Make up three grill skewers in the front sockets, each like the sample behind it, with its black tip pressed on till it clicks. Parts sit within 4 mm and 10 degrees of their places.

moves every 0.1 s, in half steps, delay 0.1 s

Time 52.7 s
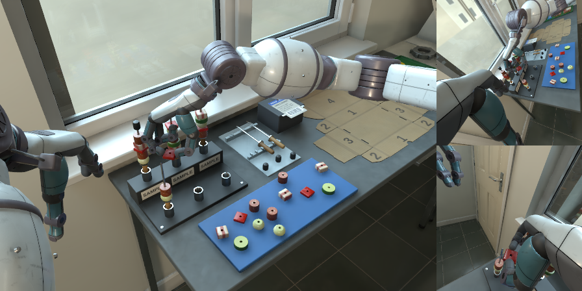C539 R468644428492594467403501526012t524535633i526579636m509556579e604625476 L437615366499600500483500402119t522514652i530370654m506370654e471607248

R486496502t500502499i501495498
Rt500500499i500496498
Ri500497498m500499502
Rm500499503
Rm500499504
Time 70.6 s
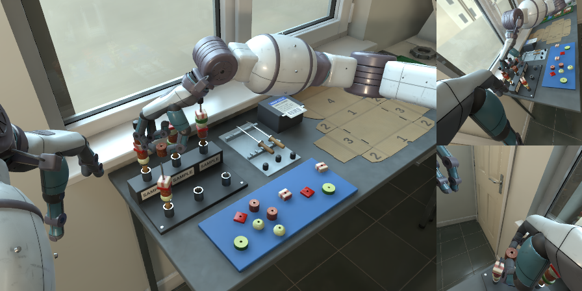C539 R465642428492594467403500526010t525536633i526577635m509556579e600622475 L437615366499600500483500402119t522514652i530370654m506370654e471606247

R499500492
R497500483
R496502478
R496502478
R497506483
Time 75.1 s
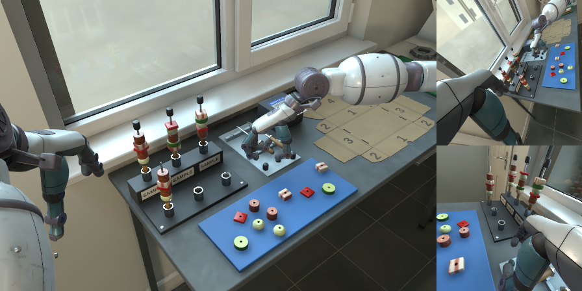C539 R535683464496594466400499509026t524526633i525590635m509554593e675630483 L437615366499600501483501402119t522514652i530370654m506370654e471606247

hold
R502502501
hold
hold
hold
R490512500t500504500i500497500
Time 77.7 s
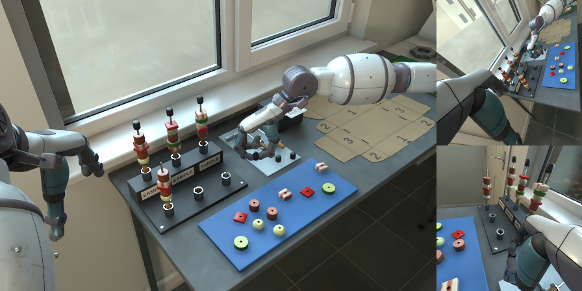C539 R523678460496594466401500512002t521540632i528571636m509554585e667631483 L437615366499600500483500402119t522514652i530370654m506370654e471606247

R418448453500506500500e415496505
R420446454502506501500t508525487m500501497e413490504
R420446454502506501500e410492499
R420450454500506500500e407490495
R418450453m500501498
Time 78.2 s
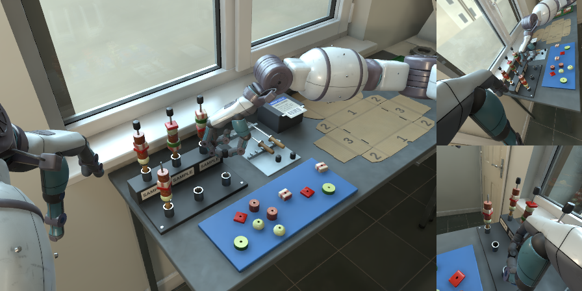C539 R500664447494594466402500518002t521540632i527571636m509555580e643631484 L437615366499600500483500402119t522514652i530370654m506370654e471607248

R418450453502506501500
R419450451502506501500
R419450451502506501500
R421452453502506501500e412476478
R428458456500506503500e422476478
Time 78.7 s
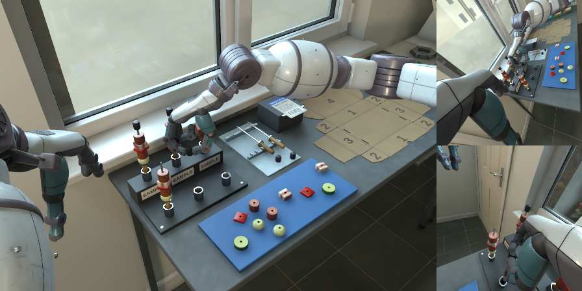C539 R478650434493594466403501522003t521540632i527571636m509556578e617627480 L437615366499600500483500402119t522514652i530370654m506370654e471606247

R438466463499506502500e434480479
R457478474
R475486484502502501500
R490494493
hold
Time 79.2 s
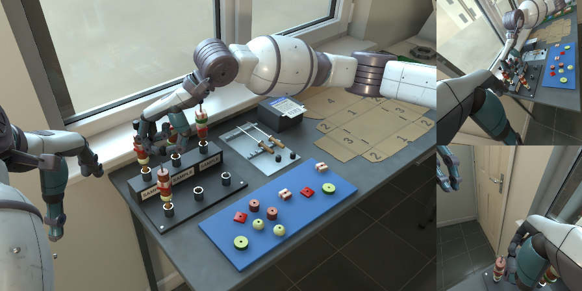C539 R465643427492594467403500526003t521540632i527571636m509556578e601622475 L437615366499600500483500402119t522514652i530370654m506370654e471607248

hold
hold
Rt509525487
hold
hold
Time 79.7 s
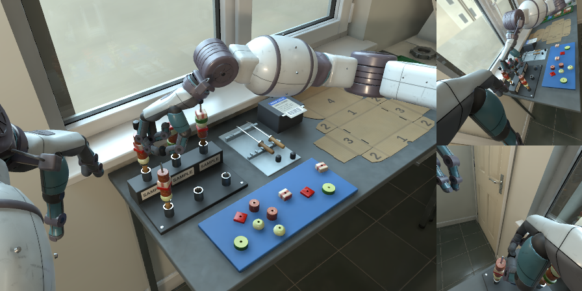C539 R465643427491594467403500526003t522540633i527571636m509556578e600622475 L437615366499600501483500402119t522514652i530370654m506370654e471607247

R500500497
R497502493
R495502489
R497502488
R498502489
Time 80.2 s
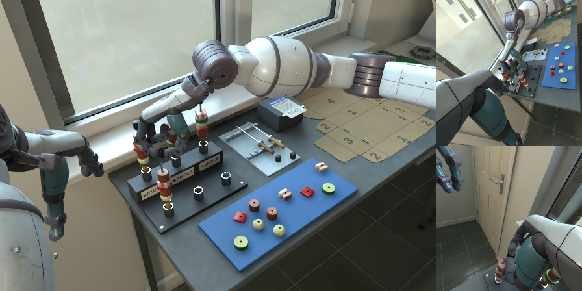C539 R464643425491594467403500526003t525539633i527571636m509556578e600622475 L437615366499600500483500402119t522514652i530370654m506370654e471607247

R498504489
R497504490
R497506490
R497508493
R500510497
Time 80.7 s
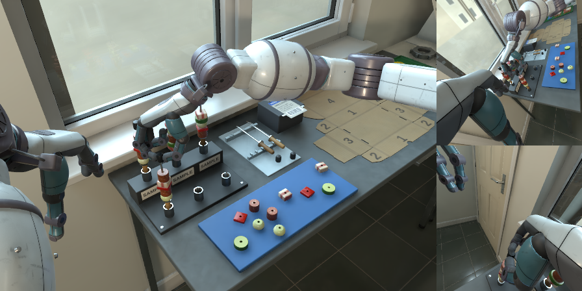C539 R464645423491594467403500526003t525539633i527571636m509556578e598623474 L437615366499600500483500402119t522514652i530370654m506370654e471607247

R500512500
R502512501
R500510500
R500508500
R500506500
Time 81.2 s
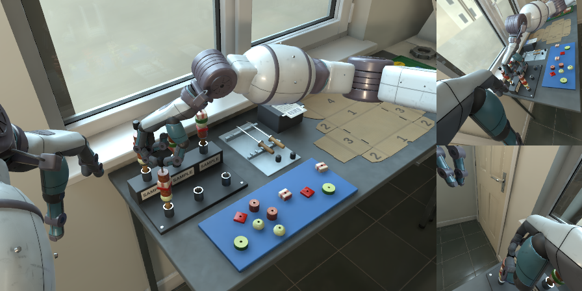C539 R464648422491594467403500526003t525539633i527571636m509556578e599625474 L437615366499600501483500402119t522514652i530370654m506370654e471607247

hold
R500500500
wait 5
R500504500
R500508500
R500512500
R500516500
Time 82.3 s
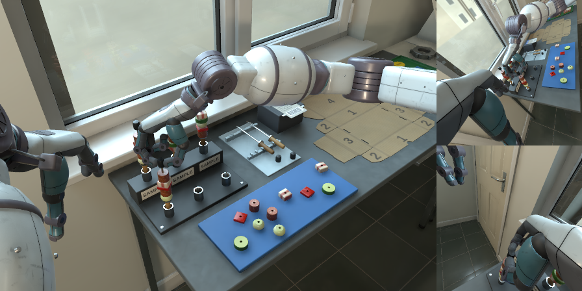C539 R464648422491594467403500526004t525539633i527571636m509556578e599625474 L437615366499600501483500402119t522514652i530370654m506370654e471607247

R500520500
R500522500
R499522502t504525488i505476483
hold
Rt502526486i505476484
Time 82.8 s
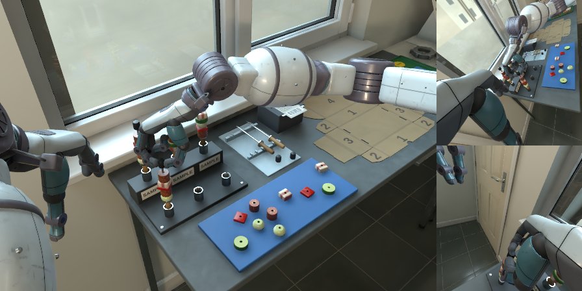C539 R464649423490594467403499526004t526539633i528571635m509556578e599626473 L438614366499600501483500402119t522514652i530370654m506370654e471607247

hold
hold
R500512500t502523488i504479487
R500502500t501519491i503482490m500500499
R498496499t501515493i503486492
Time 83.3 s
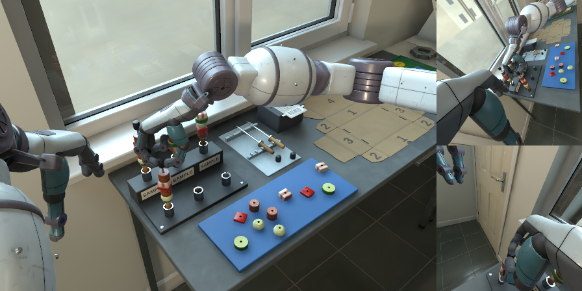C539 R464649423491594467403500526004t525539633i528571635m509556578e599626473 L438615366499600501483500402119t522514652i530370654m506370654e471607247

R498492499t501512495i501489494
Rt503509497i499490495
R503494500t503505499i498494497
Rt503503499i500496498
Rt502503499m500500501
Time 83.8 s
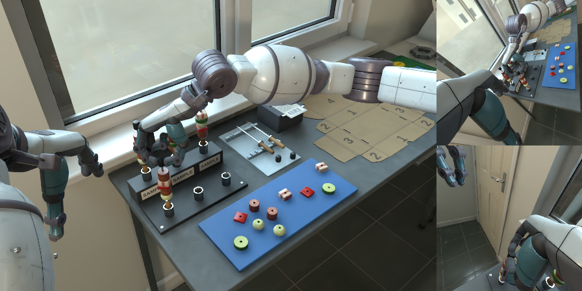C539 R464647422491594467403500526004t524539633i527571636m509556578e599625473 L437615366499600501483500402119t522514652i530370654m506370654e471607247

Ri500497498m500500502
Rm500500503
hold
hold
R497500500500488500500
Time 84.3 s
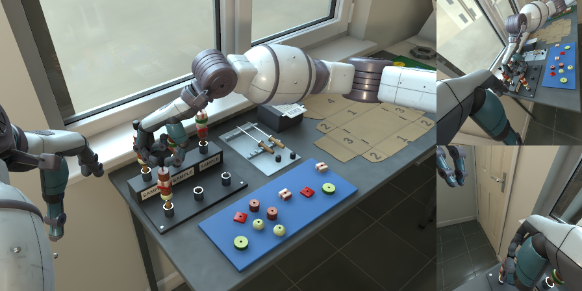C539 R464647422491594467403500526005t525538634i527571635m509556580e599625474 L437615366499600501483500402119t522514652i530370654m506370654e471607247

R497500500500474500500
R497500500500468500500
R499500502500466500500t501505498i501496498
R499500502498464499500t501506498i501495498m500500499
R499500502498464499500
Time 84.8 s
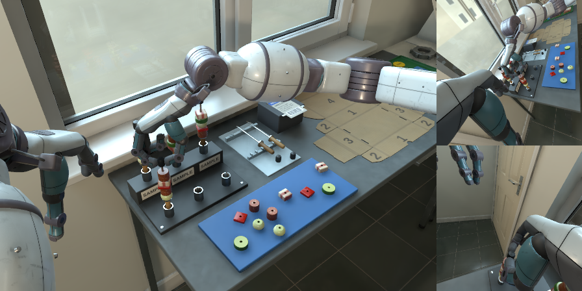C539 R464647423500594466400500500005t525538633i527571635m509556581e597625473 L437615366499600500483500402119t522514652i530370654m506370654e471607247

R497500500499466502500t501507497i501494497m500500498e478494489
R497500500500466500500
R497500500500464500500
R498502499500464500500
R498502499500466500500
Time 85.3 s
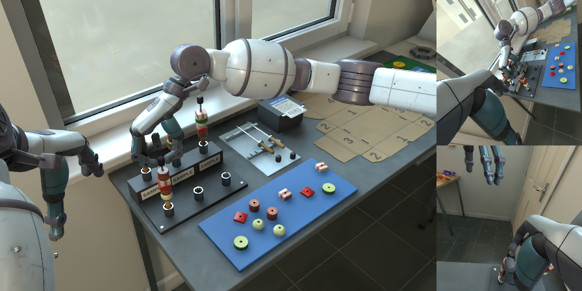C539 R464648422511594467406499467005t525538633i527571635m509556579e591624469 L437615366499600500483500402119t522514652i530370654m506370654e471606247

R498500499500466500500
R497500500500468497500
R498500499500472497500
R498500499500482500500
hold
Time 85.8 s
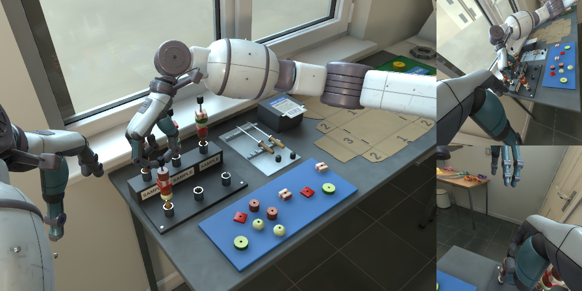C539 R464648422520594471419500441005t525538633i527571635m509556579e581623463 L437615366499600500483500402119t522514652i530370654m506370654e471606247

hold
hold
hold
hold
R500502500t500503499i500497499
R500504500t500499500i500499500
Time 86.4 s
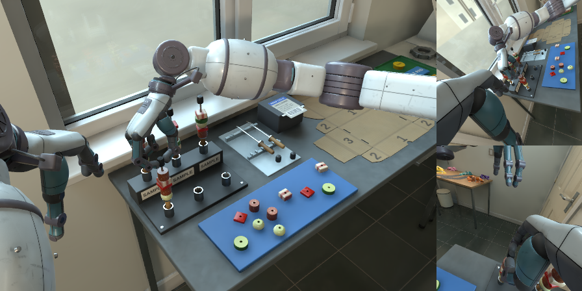C539 R464648422520594472420499440005t525538633i527571635m509556579e580623462 L437615366499600501483500402119t522514652i530370654m506370654e471606247

Ri500501500
hold
Rt500499500i500501500
Ri500501500
R500498500t500494500i499505499m500500501
R502492501t500494500i499510499m500499506
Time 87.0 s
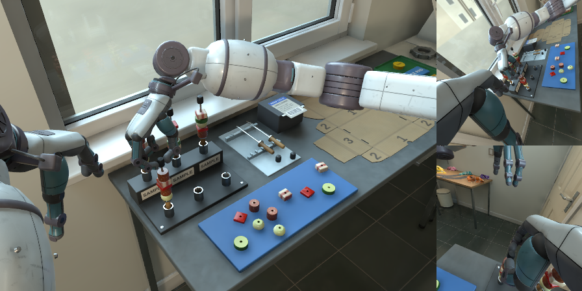C539 R464648422520594472420500441008t524536633i527574635m509556579e580623462 L437615366499600501483500402119t522514652i530370654m506370654e471606247

R500478503t500497500i499507500m500498509
R504466505501500498500t500502500m500498509e501476508
R517466515t500504500m500500507
R534474525503500500500m500501505
R559484535504500498500
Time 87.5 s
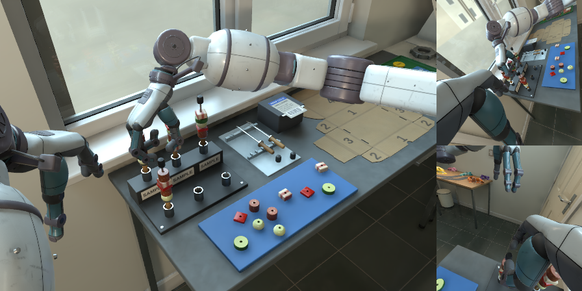C539 R466642425521594473420501441013t524534633i526582635m509554590e581619464 L437615366499600501483500402119t522514652i530370654m506370654e471607247

R577488543504500498500
R586492548504500495500m500500501e575498547
R586494548504500495500
R584498551505500496500
R582508554506500495500
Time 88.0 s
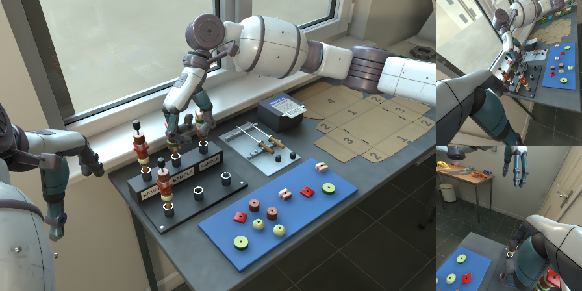C539 R488639437522595477419505441012t524535633i526582635m509554593e599619475 L437615366499600501483501402119t522514652i530370654m506370654e471607247

R575520560505500494500e571500529
R567530564505500494500
R558542567505500494500
R550552568506500495500
R540558568505500496500
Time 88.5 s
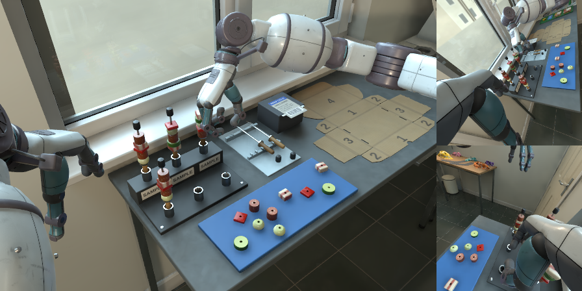C539 R508648456527595483419512442012t524535633i526582635m509554593e620622483 L437615366499600501483500402119t522514652i530370654m506370654e471607247

R535562567505500496500
R535564567505500496500e533508506
R532562568505500496500
R532562568506500495500
R534564566508500496500
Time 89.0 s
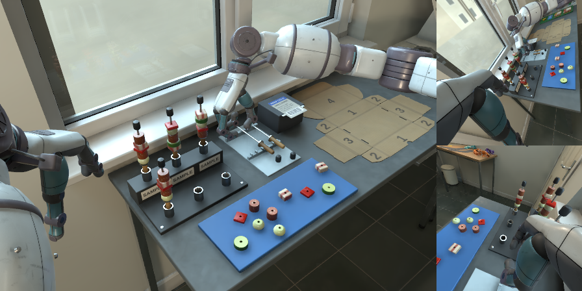C539 R517664473529595486420517443012t524535633i526582635m509554593e628625484 L437615366499600501483500402119t522514652i530370654m506370654e471607247

R534562566507500497500
R532562565507500497500
R528554557e513504502
R523542546504500498500
R517530532504500498500
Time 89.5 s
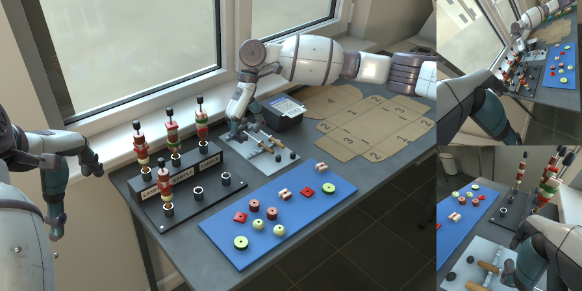C539 R525680490532594490420521444012t524535633i526582635m509554593e633628484 L437615366499600501483500402119t522514652i530370654m506370654e471607247

R510520520
R506510509
hold
R500500500
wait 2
R505516504t500501500i500498500
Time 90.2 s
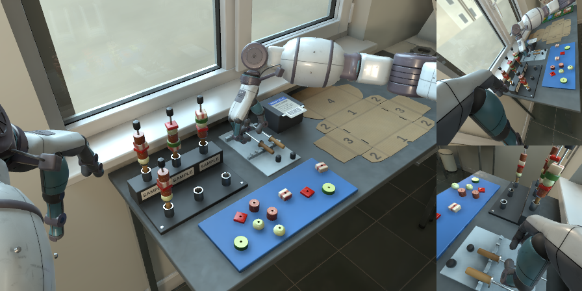C539 R527683493533594492420523444012t524535633i526582635m509554593e635629484 L437615366499600501483500402119t522514652i530370654m506370654e471607247

R510530507500498500500t500504500i501495500
R510534507
R506526505t500503500i501495500
R503516502t500502500i500495500
Ri500495500
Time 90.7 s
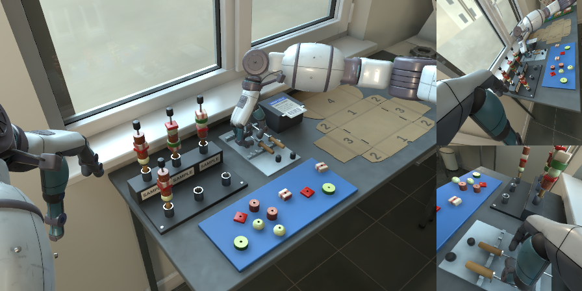C539 R529690495533594492421523443006t524539633i527576635m509554593e635631483 L437615366499600500483500402119t522514652i530370654m506370654e471607247

Rt500503500i501495500
Rt500504500i501495500
Rt500504500i501495500
Rt500504500i500495500
Rt500504500
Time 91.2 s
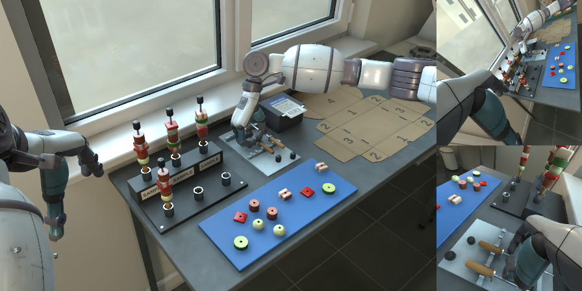C539 R529690495533594492421523443000t524543634i528568635m509554593e635631483 L437615366499600501483500402119t522514652i530370654m506370654e471607247

Rt500505500
Rt500501499i500498499
Rt500504497i501495497m500500497
R500498500t501506495i502492495m500499496
R500490500t501506496i501494496m500500496
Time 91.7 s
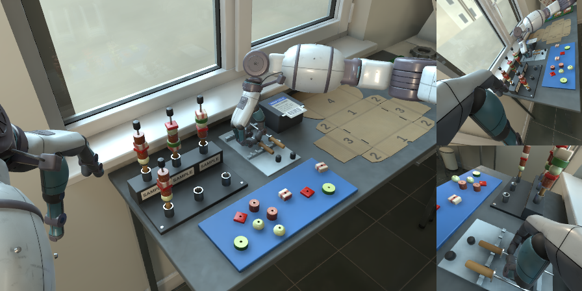C539 R529690495533594492421523443000t524546633i528565635m509554592e635631483 L437615366499600501483500402119t522514652i530370654m506370654e471607247

R497476498t501505498i501495498m500500496
R493464493502500501500m500500496
R492462484509496504500t501506498i501494497m500500496
R490464476517490507500t501508497i501493496m500500496
R486462468522484511500e516478509
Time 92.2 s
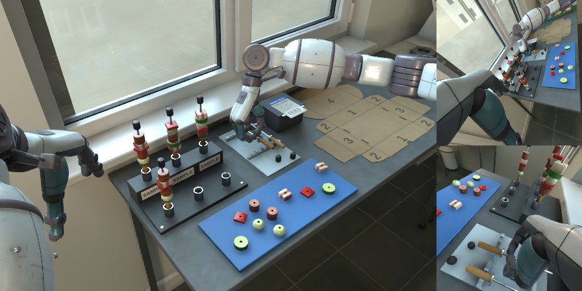C539 R528684493531595495421523443000t524546633i528564635m509554585e636629484 L437615366499600500483500402119t522514652i530370654m506370654e471607247

R484458461522482514500i502492496m500500496
R486458458524480515500
R485458459524478515500
R485458459521476515500t501508496m500502498
R486458458518476516500
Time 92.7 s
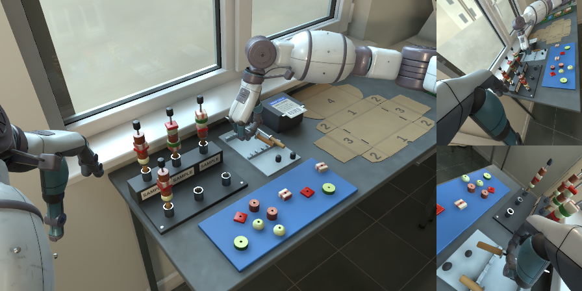C539 R523671483516596524430528435000t525547633i530564636m509554580e640624486 L437615366499600501483500402119t522514652i530370654m506370654e471607247

R484464457517476517500
R483470455517476517500
R480478453516476519500e506494502
R478484452512474521500
R478492452509474521500
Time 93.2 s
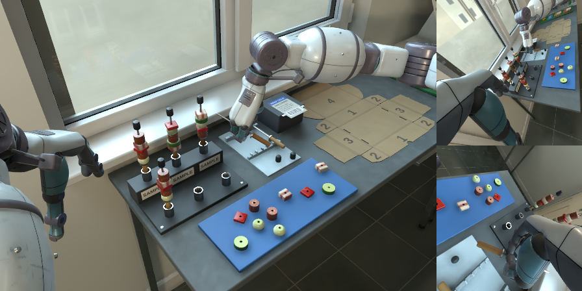C539 R518663473496592540440529426000t525547633i530564636m509556579e641622487 L437615366499600501483500402119t522514652i530370654m506370654e471607247

R476498451508474523500
R474502454507474525500
R473502456504476525500
R472502457503476527500
R472502460502476528500
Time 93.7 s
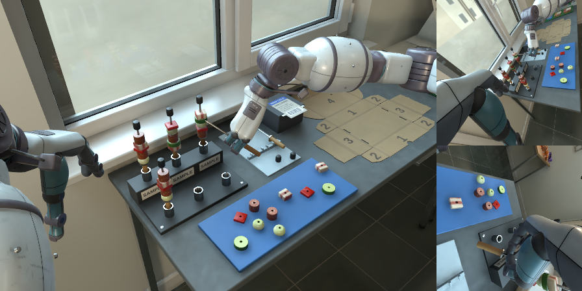C539 R509662460466584542453524415000t525547633i530564636m509556579e643627486 L437615366499600501483500402119t522514652i530370654m506370654e471607247

R471502464499478529500
R469502468499480529500
R466502468498480530500e511526491
R467500471498480530500
R468502472498480530500
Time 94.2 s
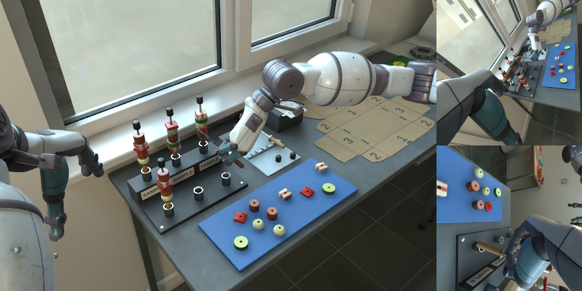C539 R500662450438571533466514407000t525547633i530564636m509556579e646635483 L437615366499600501483500402119t522514652i530370654m506370654e471607247

R468502472497482532500
R469502475498482533500
R469504475498484533500
R470502473495486534500
R472502474497486532500
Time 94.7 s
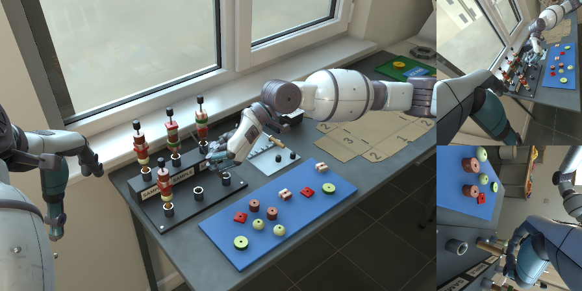C539 R490661442415550519480504402000t525547633i530564636m509556579e647645479 L437615366499600501483500402119t522514652i530370654m506370654e471607247

R475502480499488529500
R478502482498490526500
R484502488499494519500
R490502490499496512500t502508496i500492495
hold
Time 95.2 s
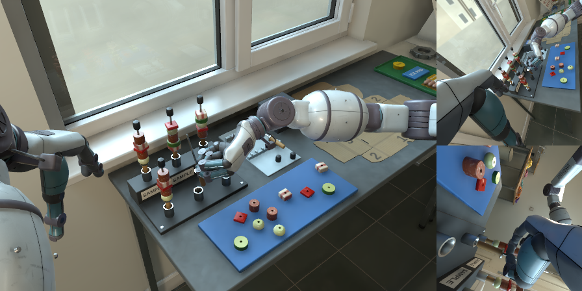C539 R483661436404528509490498401000t525547633i530564636m509556579e646659470 L437615366499600501483500402119t522514652i530370654m506370654e471607247

R500500497500500503500
R500498500
hold
hold
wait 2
Re501482513
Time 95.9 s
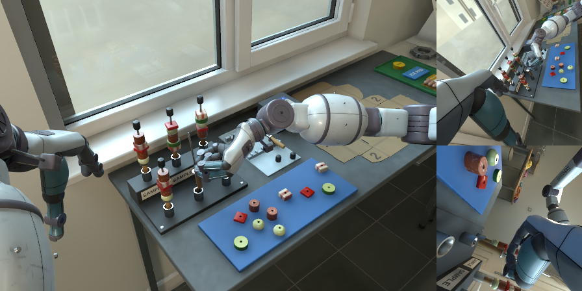C539 R482661436404525509491498400000t524547633i528564636m509556579e646660469 L437615366499600501483500402119t522514652i530370654m506370654e471607247

R498500499e500462527
R500500500e501452530
Re502452528
Re498452526
Re497456525
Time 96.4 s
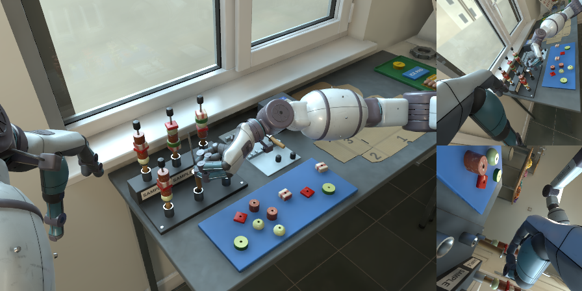C539 R482661436404525509490498400000t524547633i528564636m509556579e646651475 L437615366499600501483500402119t522514652i530370654m506370654e471606247

Re496464519
R500502500501498498500
R500500500
hold
hold
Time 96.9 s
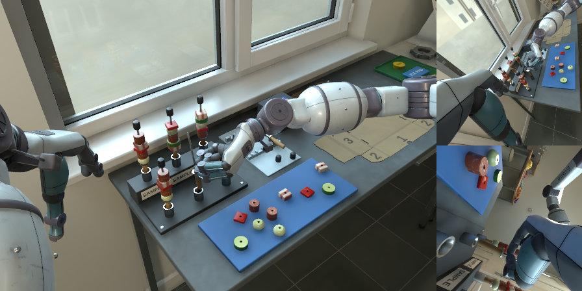C539 R482661436404526508491499400000t524547633i528564636m509556579e645644479 L437615366499600500483500402119t522514652i530370654m506370654e471607247

R500500500499500502500
R503502500500500507500
R503504500499500512500
R504506501499500514500
R504506501499502512500
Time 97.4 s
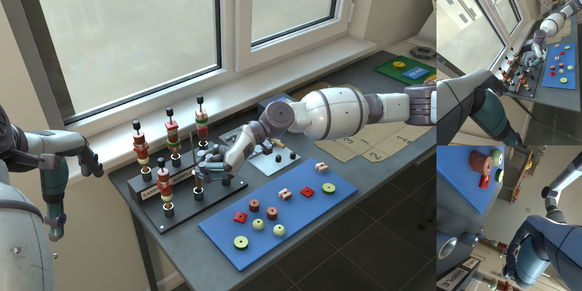C539 R482661436402520508491498400000t524547633i528564636m509556579e647649477 L437615366499600501483500402119t522514652i530370654m506370654e471607247

R503508500500502507500
R501510498
R500510500
R498512499
R498512499
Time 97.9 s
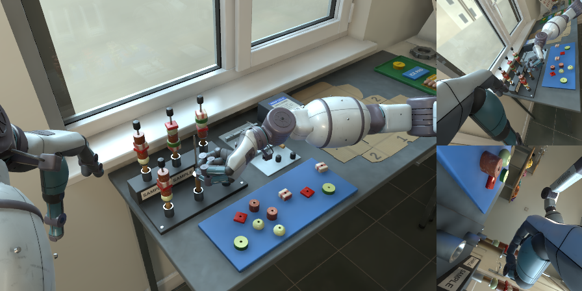C539 R483664436402516509491497400000t524547633i528564636m509556579e649656473 L437615366499600501483500402119t522514652i530370654m506370654e471607247

R500510500
R502510501
R500510500
R500510500
R500510500t503507497i501493495
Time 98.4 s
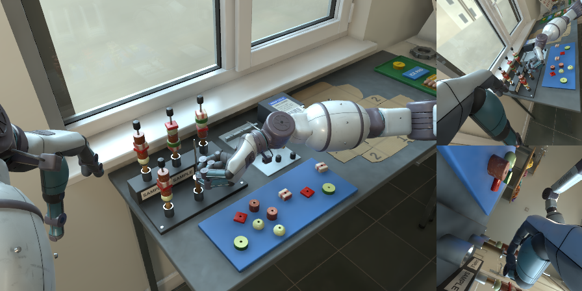C539 R483666436402516509491497400000t524547633i528564636m509556579e649658471 L437615366499600501483500402119t522514652i530370654m506370654e471607247

R500512500t503505498i501495496e501502498
R500510500t502503499i501497498
R500510500
R500512500m500499501
R500510500i500496497
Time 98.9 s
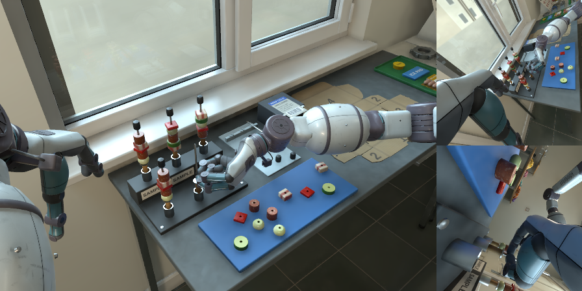C539 R483670436402516509491497400000t525546633i528564636m509556579e649659470 L437615366499600501483500402119t522514652i530370654m506370654e471607247

R500508500
hold
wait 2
R503500500t500501499i500498499
Rt500499500i500501500
hold
